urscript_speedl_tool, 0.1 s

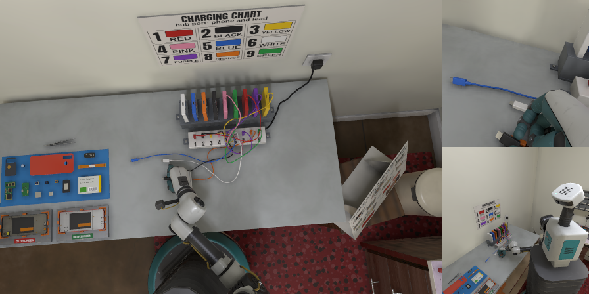R -209 1265 97, -46 89 5, -4 -7 100, 2, tips 18 33 107, 19 57 106, 7 43 69, -10 41 62, -21 40 56. Base. Camera 2091, -1 99 17, 100 1 0

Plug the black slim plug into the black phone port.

speedl(in_tool([0.000, 0.000, 0.000, 0.00, 0.00, 0.00]), a=5)
rq_move(255)
set_thumb([0.000, 0.000, 0.000])
set_index([0.000, 0.000, 0.000])
set_middle([0.000, 0.000, 0.000])
set_ring([0.000, 0.000, 0.000])
set_little([0.000, 0.000, 0.000])
set_base([0.000, 0.000, 0.00])
